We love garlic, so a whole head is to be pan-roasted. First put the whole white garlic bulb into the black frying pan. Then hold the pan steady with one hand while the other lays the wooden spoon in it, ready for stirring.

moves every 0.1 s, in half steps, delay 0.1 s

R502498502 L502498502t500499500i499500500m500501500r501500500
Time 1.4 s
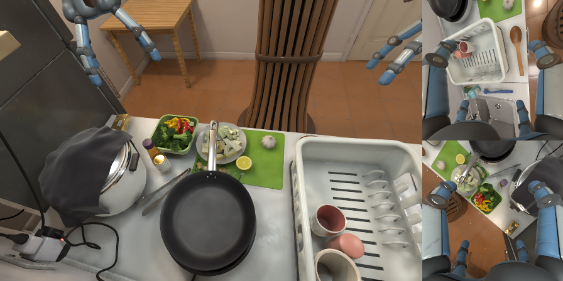C555 R425574371510598481405515526195t500390679i609500679m500609679r391500679e407556475 L602591340471591470465519592195t500610679i610500679m500390679r390500679e717561390

L496502504500498502500t500494500i494500500m500506500r506500500
L486508508502496506500t500488500i488500500m500512500r512500500
L474516514506492508500t500489500i488500500m500512500r512500500
L464522521506490512500t500492500i489500500m500511500r511500500
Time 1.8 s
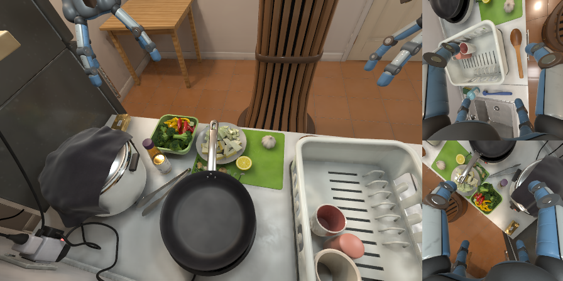C555 R425574371510598481405515526195t500390679i609500679m500609679r391500679e407556475 L600593341470591471462516591180t500600679i600500679m500400679r400500679e717562389

L454526523506488516500t500495500i489500500m500511500r511500500
L450530525508486516500t500495500i489500500m500511500r511500500
L448532525510486516500t500494500i489500500m500511500r511500500
L446532527510488518500t500492500i489500500m500511500r511500500
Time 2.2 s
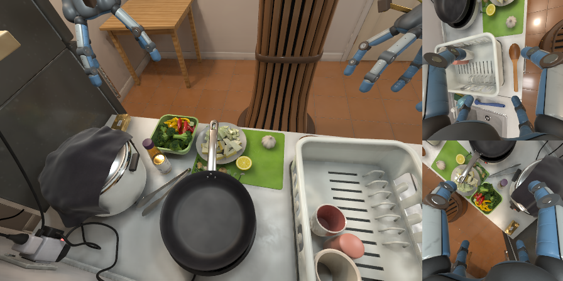C555 R425574371510598481405515526195t500390679i609500679m500609679r391500679e407556475 L590599345463589473452506587158t500592679i586500679m500414679r414500679e713569387

L448532527508486518500t500492500i489500500m500511500r511500500
L448530527508486518500t500491500i488500500m500512500r512500500e472562492
L450530527510486518500t500491500i488500500m500512500r512500500e474566496
L448532527510486518500t500491500i488500500m500512500r512500500
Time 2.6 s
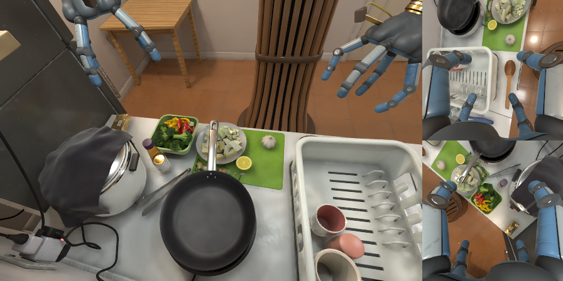C555 R425574371510598481405515526195t500390679i609500679m500609679r391500679e407556475 L577606351454585476443493582133t500581679i572500679m500428679r428500679e707580384

L448532527508486518500t500491500i495500500m500505500r505500500
L448532527508486518500t500491500i495500500m500505500r505500500
L448532527508486518500t500489500i496500500m500504500r504500500
L448532527508486518500t500498499i495500499m500505499r505500499
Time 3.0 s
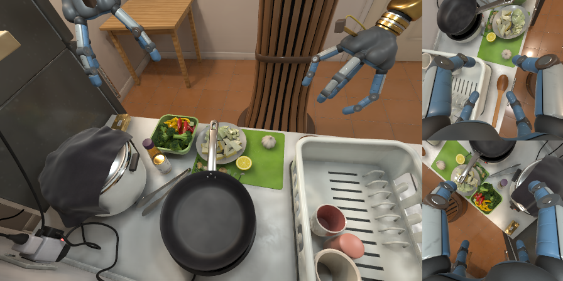C555 R425575371510598481405515526195t500390679i609500679m500609679r391500679e407556475 L565613356446581476436479574113t500569679i563500679m500437679r437500679e700592384

L448534525508486518500t500489498i481500496m500519496r519500496
L448536523508486518500t500495500i499500500m500501500r501500500
L450538521508486518500t500491499i493500499m500507499r507500499
L454540517508486518500t500501501i509500502m500491502r491500502
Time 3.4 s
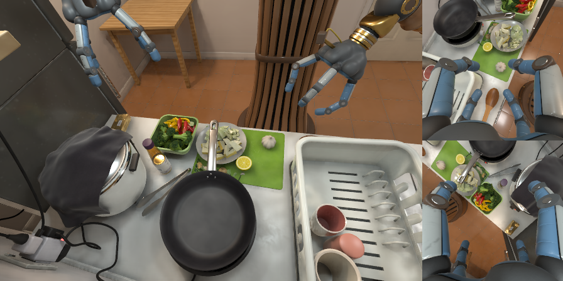C555 R425575371510598481405515526195t500390679i609500679m500609679r391500679e407556475 L553621361439575475432465564094t500559678i554500678m500446678r446500678e693606386

L456542513508486518500e467576539
L460544509508486518500e467576545
L462546505508488514500
L462552501504492510500
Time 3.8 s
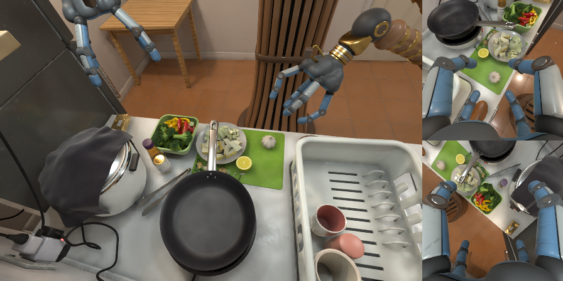C555 R425575371511598481405515526195t500390679i609500679m500609679r391500679e407556475 L542631364432569474431452554101t500560679i560500679m500440679r440500679e686622394

L466552495502496506500
L472550490502496504500
L482544488500496504500
L488536490500498504500
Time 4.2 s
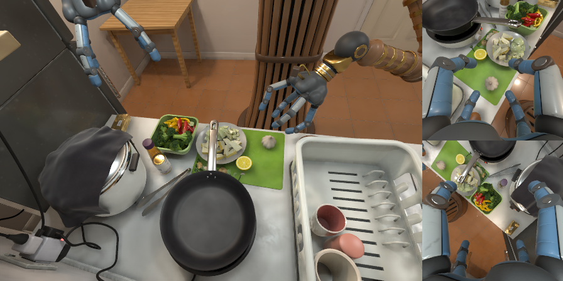C555 R425575371511598481405515526195t500390679i609500679m500609679r391500679e407556475 L535642362431567473431448550101t500560679i561500679m500439679r439500679e680630399

L492524492500498504500
L496518494
L498510496
hold
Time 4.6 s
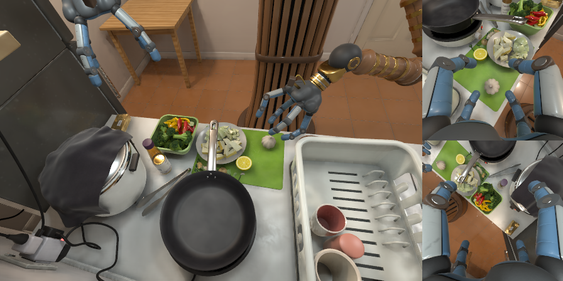C555 R425574371510598481405515526195t500390679i609500679m500609679r391500679e407556475 L532647360430565472431447549101t500560679i561500679m500439679r439500679e679634402

hold
L504498502
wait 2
L506498504
hold
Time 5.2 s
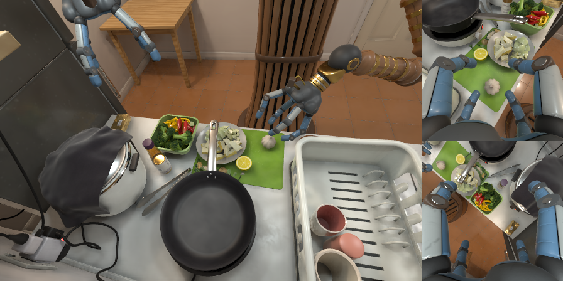C555 R425575371511598481405515526195t500390679i609500679m500609679r391500679e407556475 L532647360430565472431447549101t500560679i561500679m500439679r439500679e679634402

hold
hold
L496514498
L490530494
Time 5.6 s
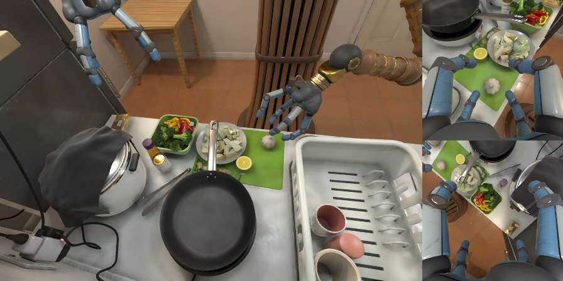C555 R425574371511598481405515526195t500390679i609500679m500609679r391500679e407556475 L533648360430565472431447549101t500560679i561500679m500439679r439500679e679634402

L484542494502500500500
L482544494
L486538494
L490530496
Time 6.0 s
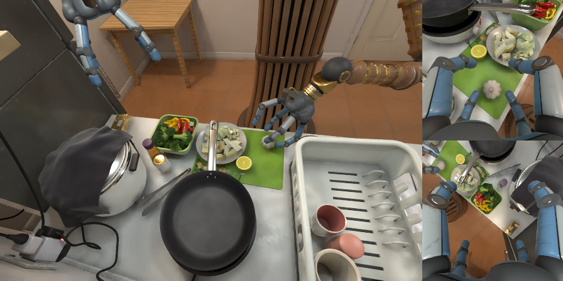C555 R425575371510598481405515526195t500390679i609500679m500609679r391500679e407556475 L529657358430566473431446549101t500560679i561500679m500439679r439500679e676636403

L494524498
L496520500t500497500i497500500m500503500r503500500
L500512500t500491500i491500500m500509500r509500500
L502506502t500488500i488500500m500512500r512500500
